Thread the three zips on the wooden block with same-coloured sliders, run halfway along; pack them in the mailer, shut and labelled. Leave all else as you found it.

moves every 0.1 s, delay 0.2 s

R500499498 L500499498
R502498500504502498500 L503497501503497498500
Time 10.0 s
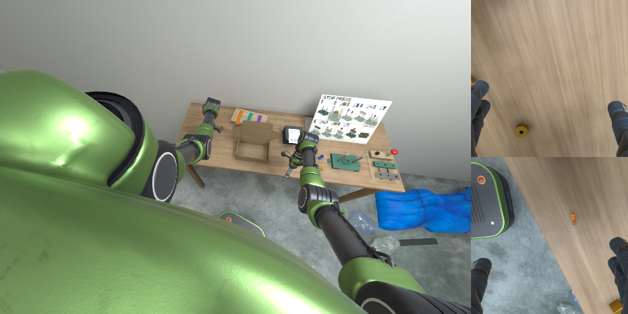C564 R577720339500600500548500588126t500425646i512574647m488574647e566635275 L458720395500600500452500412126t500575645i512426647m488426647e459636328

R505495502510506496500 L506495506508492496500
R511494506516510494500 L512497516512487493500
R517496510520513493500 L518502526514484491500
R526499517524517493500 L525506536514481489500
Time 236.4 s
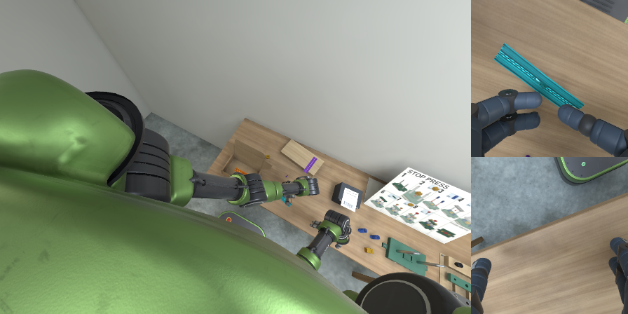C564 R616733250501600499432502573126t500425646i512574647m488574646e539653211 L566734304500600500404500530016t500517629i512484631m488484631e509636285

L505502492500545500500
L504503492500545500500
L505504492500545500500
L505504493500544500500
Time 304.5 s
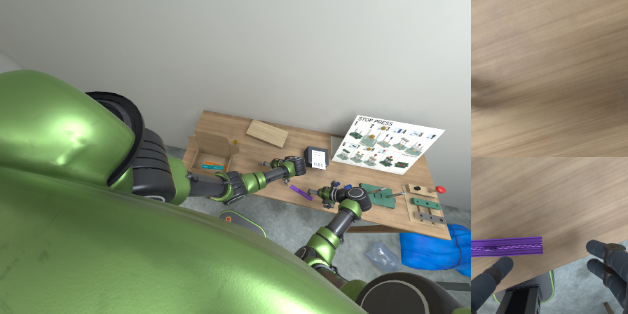C564 R608718293504600503586498449075t500454643i512545645m488547646e556654226 L553725334498600501420498560126t500597631i512404633m488405633e492645290

R487500503507465490500t500512491i500488490m500489488 L459484526500498500500t500488508i500512508m500512508
R486501504505461489500t500511495i500489494m500490492 L467486521t500489507i500511507m500511507
R485501504504460488500t500509498i500491498m500491497 L476489515t500494504i500504503m500504503
R485502504502459487500t500512500i500488500m500488500 L486493508t500495502i500503501m500503501
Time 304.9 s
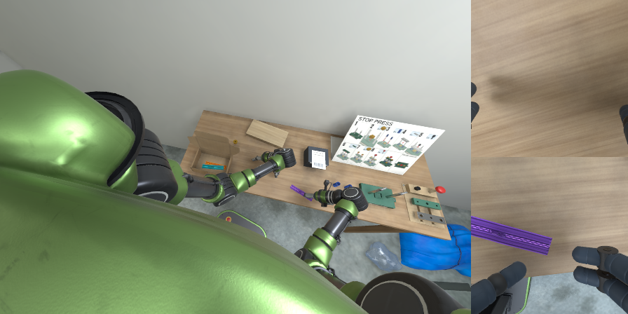C564 R606718294510599513597493476046t500468631i512531633m488531633e554654224 L542721342499600501419498559126t500585639i512416641m488417641e483649289

R485503504501459487500t500505500i500495500m500489500 Lt500497502i500502502m500503502
R486503505500459487500t500505500i500495500m500495500 Lt500496502i500503502
R487503505498459486500t500501500i500499500m500500499 Lt500490504i500508503m500508503
R489503506497459486500t500504498i500497499m500499499 Lt500499500i500503501m500501500
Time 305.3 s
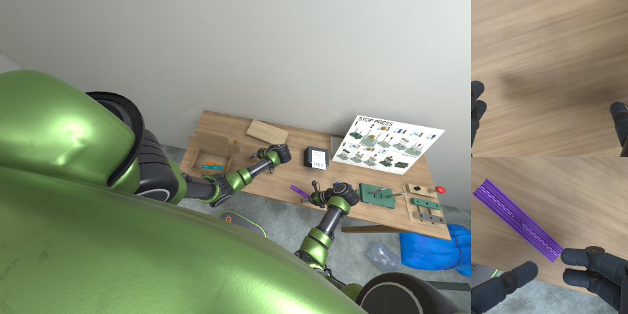C564 R601719296517596523593477528022t500480630i512519631m488519631e553654222 L536718346499600501419498558126t500577644i512422645m488423645e479650289

R490503506496459486500t500502500i500497500m500498500 Lt500501500m500501501
R491503506495459486500t500504498i500497499m500497499 Lm500498500
R492503506494459486500t500507497i500495498m500494498 Li500499500
R493503506493459486500t500501500i500499500m500499500
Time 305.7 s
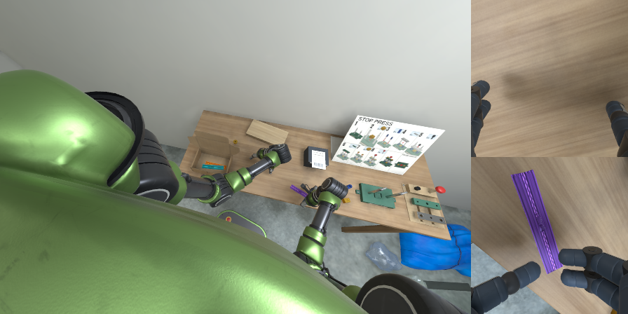C564 R598720299519594529565465568017t500483629i512517630m488517630e552654222 L536718346498600501419498558126t500574646i512426646m488426646e479650289

R494503506492459486500t500498502i500501501m500500501
R495502506492459486500
R496502506491460487500
R496501505491460487500
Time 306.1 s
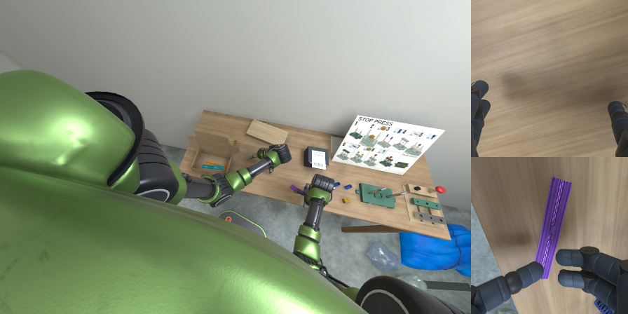C564 R596721301520593531520465592013t500485629i512515630m488515630e552654221 L536718346498600501419498558126t500575646i512426646m488426647e479650289

R496501505490460488500
R496501505489459488500
R496501505489459489500
R495500505489459490500
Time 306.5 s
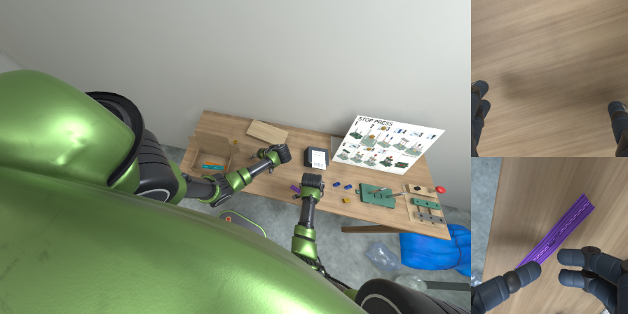C564 R595722303519593531477474594015t500483630i512516631m488516630e551654221 L536718346498600501419498558126t500575646i512426646m488426647e479650289

R495499505488459491500
R495499505488459492500
R495499506488459493500
R494499505488459495500
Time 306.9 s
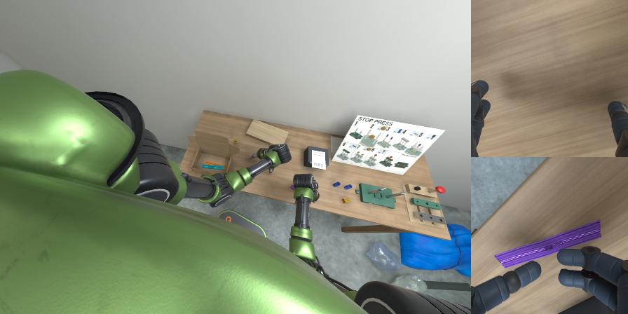C564 R593722305516595526429493570015t500483630i512516631m488516630e551654220 L536718346498600501419498558126t500575646i512426646m488426647e479650289

R493499505487459496500
R493499504487460498500
R494500504487461499500
R495501503488465501500
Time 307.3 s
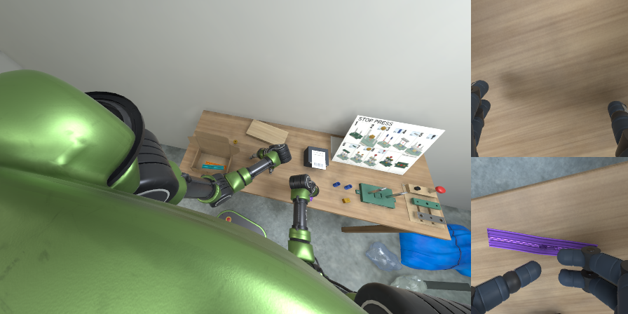C564 R591722306511597519407504535015t500483630i512516631m488516630e551654218 L536718346498600501419498558126t500575646i512426646m488426647e479650289

R496501503489469503500
R497502502490473504500
R498502502491477504500
R498502501494484503500
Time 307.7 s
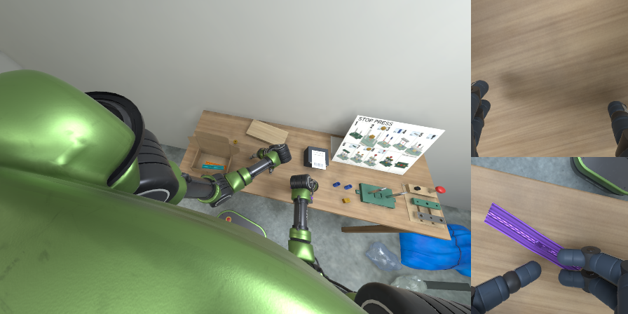C564 R590722308504600507401505489015t500483630i512516631m488516630e551654218 L536718346498600501419498558126t500575646i512426646m488426647e479650289

hold
hold
hold
hold
